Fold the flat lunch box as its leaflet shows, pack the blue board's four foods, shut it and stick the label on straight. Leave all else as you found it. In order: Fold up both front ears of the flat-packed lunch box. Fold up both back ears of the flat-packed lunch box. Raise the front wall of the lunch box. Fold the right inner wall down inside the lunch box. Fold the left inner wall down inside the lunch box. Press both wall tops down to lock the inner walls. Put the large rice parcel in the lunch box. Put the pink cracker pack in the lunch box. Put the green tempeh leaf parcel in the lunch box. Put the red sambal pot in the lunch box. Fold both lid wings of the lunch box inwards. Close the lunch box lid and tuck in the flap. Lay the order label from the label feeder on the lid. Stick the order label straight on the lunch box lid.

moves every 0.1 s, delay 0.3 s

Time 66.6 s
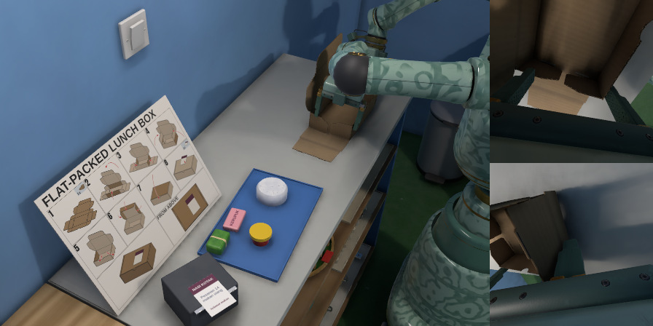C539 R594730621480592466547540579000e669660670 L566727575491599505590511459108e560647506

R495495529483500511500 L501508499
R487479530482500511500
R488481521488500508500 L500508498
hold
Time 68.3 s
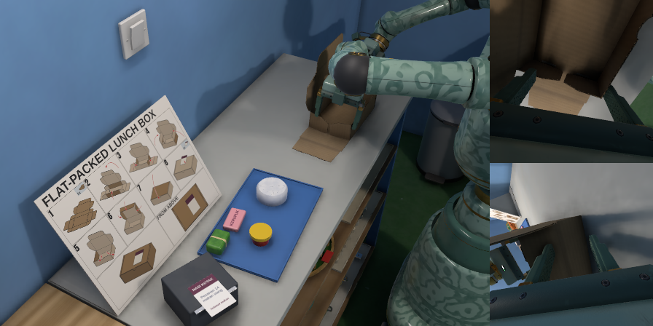C539 R585727625440560447532578553047e684670672 L566727575491599505590510458104e560647506

R496501493505505502500
R497500498
R498501499
hold
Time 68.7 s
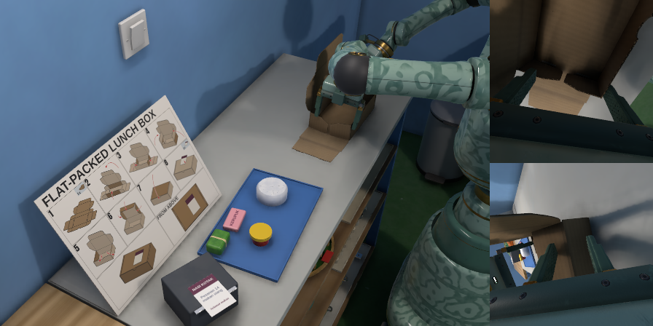C539 R583727620430562463535574558047e683671671 L566727575491599505590510458104e560648506

R499502498505501499496
R498504495518504495500
R497505494528507493496
R496504496529508495500
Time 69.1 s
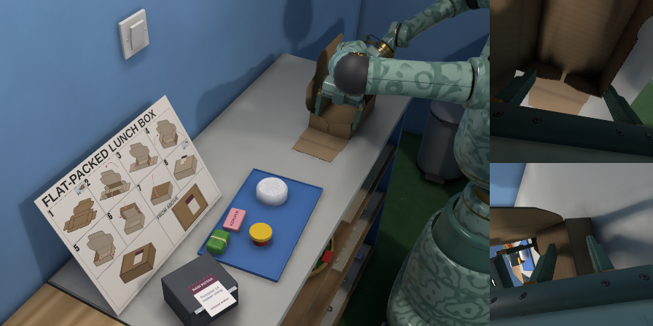C539 R582727620430562464535573558047e683671671 L566727575491599505590510458104e560648506

R497506498527507497493
R498507500525506498500
R499508500525504498491
R499508501525503497500
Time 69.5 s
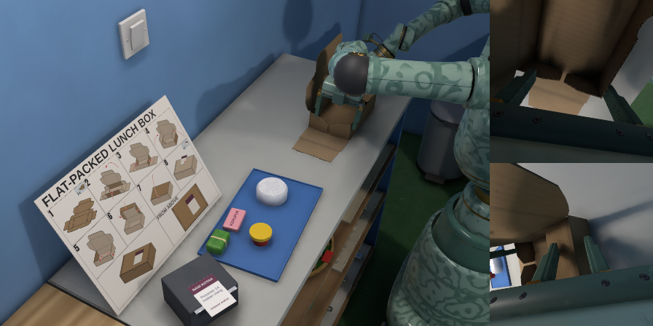C539 R582728618433574494545547576033e673677666 L566727575491599505590510458104e560648506

R499509500524502496505e474510481
R499512500523501494500e474510479
R499513500522500493500e477511479
R501511501516500493500e484509483
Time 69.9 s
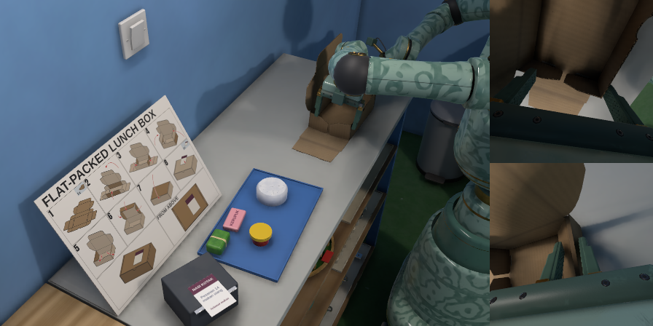C539 R582730618434572521549521585024e666681661 L566727575491599505590510458104e560648506

R501507503509500495489e492505491
R501504504502500499500e500500499
R501503503496500502490
R501501502494501503491
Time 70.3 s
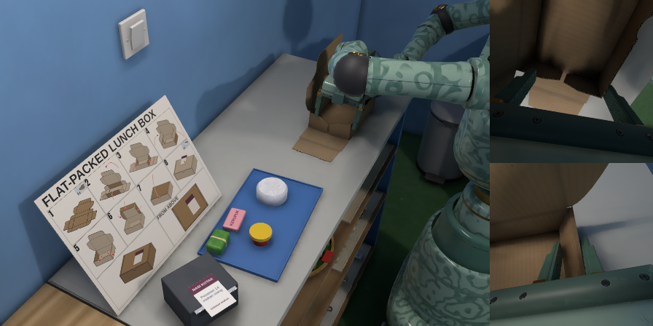C539 R582734618441568543550490586030e657686653 L566727575491599505590510458104e560648506

R501500502494501503487
R501499502495500503500
R501500503497501502500
hold
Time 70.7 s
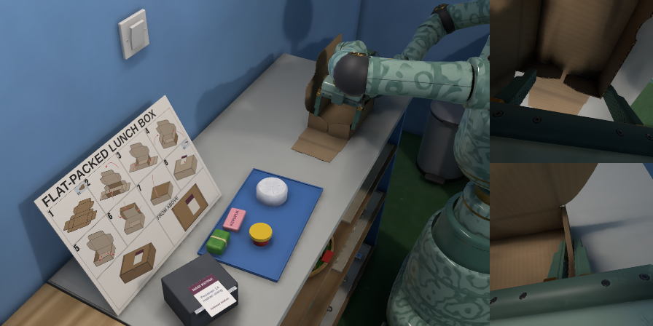C539 R582735619439569540550495586007e660685655 L565727575491599505590510458104e560647506

hold
hold
R500500501 L503502498498500497504
R499501500 L502495497
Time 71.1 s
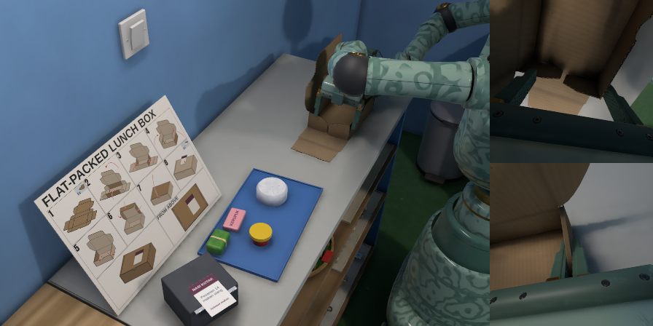C539 R582735619437569537551500586005e661685656 L566727575491599505590510458104e560647506

L499478495499497497495
L495465492500491497466
L488469483501478496500
L483483475502465494471
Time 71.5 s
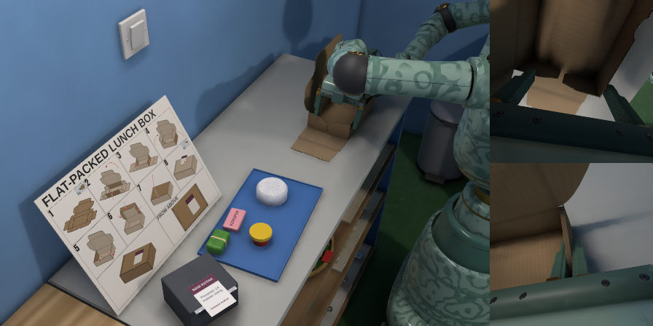C539 R582735619437569537551500586005e661685656 L566725575493600504590508458106e560647506

L480492470503459493500
L479496469503457493480
L479502469502457493500
R500500500499500501500 L479507470501458492484e503499470
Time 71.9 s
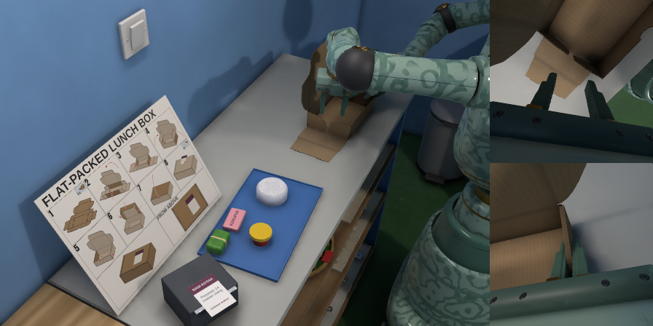C539 R582735619437569537551500586005e661685656 L560715567498600505600503494045e559639497

R501500501495500503500 L479511470501458492500e503502475
R501500502490500506500 L480513471500459493491e504503475
R502500503488500508500 L484512477500466494500
R502500503488500507500 L488508484500476495500
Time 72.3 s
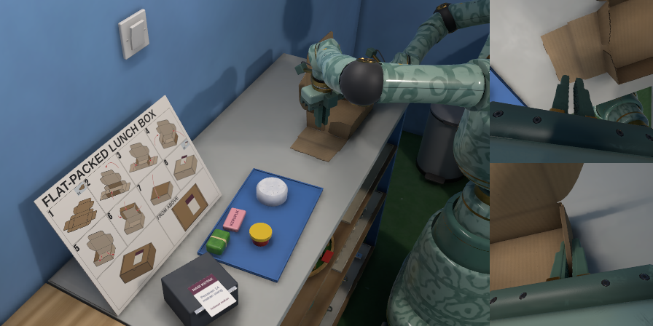C539 R582735619437569536551502586005e661685656 L551716554505599510584491553009e560638483

R502500502492499505500 L494504491500487498500
hold
R500499500
hold
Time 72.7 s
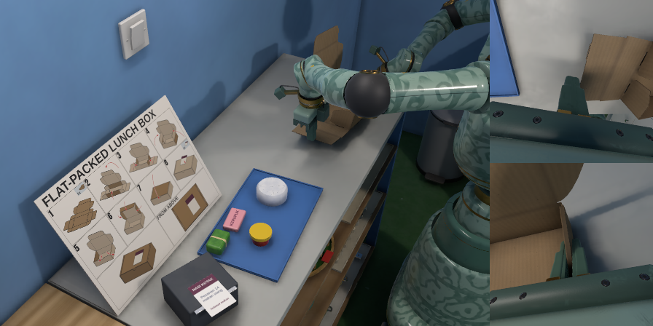C539 R583735620430567525550520584005e667684660 L545720545508599513552484584000e561640474

L501503500501500499500
L505517502505500497500
L509532505510501494500
L511538511513501492500
L512536516513500492500
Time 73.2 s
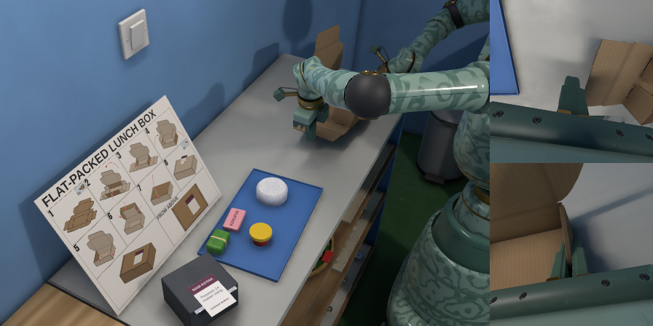C539 R583735620430567524549522584005e669684661 L545721545509599515550483585000e562642473

L512523518509499495500
R501500500501500500500 L511511517
R500500499504500498500e491499497 L510504516
R499500498508501495500 L510502515e497499513
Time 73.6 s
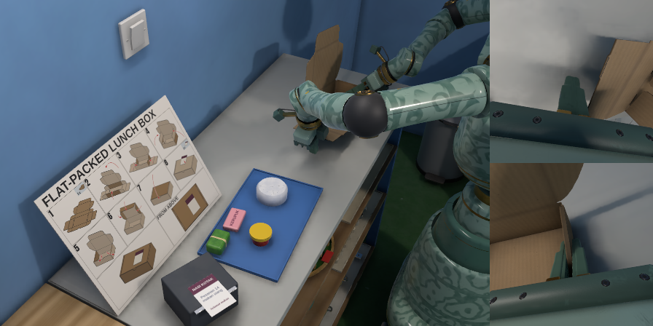C539 R583735620430567524549522584005e669684661 L549735549518594528549466580000e562652473

R498500496512500493500 L510502515
R498500496513500492500 L510501516
R499500497509501495500 L508494513
L506487510
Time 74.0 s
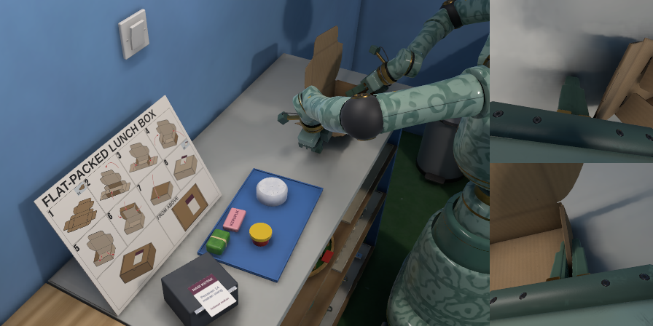C539 R583735620433568530550512586005e664684659 L553738557520593532547462580000e561654478

L506482509
R501500500500500500500 L507483510
L507485512
L508487514
